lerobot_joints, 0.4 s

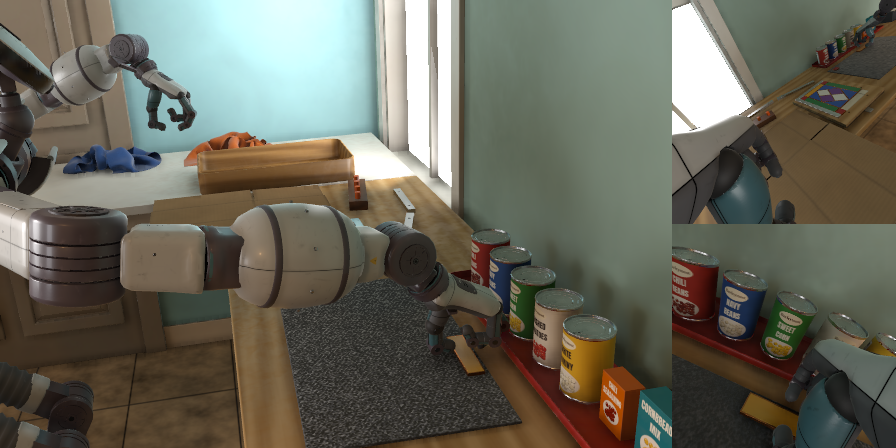R joints 136 65 -113 76 94 -40 22, 886 -553 14, 3 17 -99, 99 -13 1, 19, tips 24 31 134, 25 86 136, 9 55 93. L joints 148 104 -86 127 109 -76 5, 480 441 222, -7 -16 -98, -91 41 0, 19, tips 25 -31 133, 25 -86 135, 9 -54 93. Torso joints 295. Camera 448 -1509 641, 22 91 -35, 97 -26 -6
{"right_j1.pos": 136.2, "right_j2.pos": 64.8, "right_j3.pos": -112.8, "right_j4.pos": 75.7, "right_j5.pos": 93.8, "right_j6.pos": -40.1, "right_j7.pos": 22.0, "right_grip.pos": 16, "right_thumb_x.pos": 24.2, "right_thumb_y.pos": 30.8, "right_thumb_z.pos": 133.7, "right_index_x.pos": 25.4, "right_index_y.pos": 85.6, "right_index_z.pos": 135.7, "right_middle_x.pos": 8.7, "right_middle_y.pos": 54.6, "right_middle_z.pos": 92.7, "left_j1.pos": 147.9, "left_j2.pos": 103.9, "left_j3.pos": -86.1, "left_j4.pos": 127.1, "left_j5.pos": 109.4, "left_j6.pos": -76.1, "left_j7.pos": 5.2, "left_grip.pos": 16, "left_thumb_x.pos": 24.6, "left_thumb_y.pos": -31.1, "left_thumb_z.pos": 133.1, "left_index_x.pos": 25.2, "left_index_y.pos": -85.9, "left_index_z.pos": 135.1, "left_middle_x.pos": 8.8, "left_middle_y.pos": -54.4, "left_middle_z.pos": 92.8, "t1.pos": 294.7}

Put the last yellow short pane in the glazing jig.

{"right_j1.pos": 135.5, "right_j2.pos": 64.8, "right_j3.pos": -112.7, "right_j4.pos": 75.6, "right_j5.pos": 93.6, "right_j6.pos": -39.4, "right_j7.pos": 22.1, "right_grip.pos": 9, "right_thumb_x.pos": 24.2, "right_thumb_y.pos": 35.8, "right_thumb_z.pos": 133.7, "right_index_x.pos": 26.4, "right_index_y.pos": 79.6, "right_index_z.pos": 135.7, "right_middle_x.pos": 8.7, "right_middle_y.pos": 54.4, "right_middle_z.pos": 92.4, "left_j1.pos": 147.9, "left_j2.pos": 103.9, "left_j3.pos": -86.1, "left_j4.pos": 127.1, "left_j5.pos": 109.4, "left_j6.pos": -76.1, "left_j7.pos": 5.2, "left_grip.pos": 16, "left_thumb_x.pos": 24.5, "left_thumb_y.pos": -31.0, "left_thumb_z.pos": 133.1, "left_index_x.pos": 25.2, "left_index_y.pos": -85.8, "left_index_z.pos": 135.2, "left_middle_x.pos": 8.2, "left_middle_y.pos": -54.0, "left_middle_z.pos": 92.1, "t1.pos": 294.6}
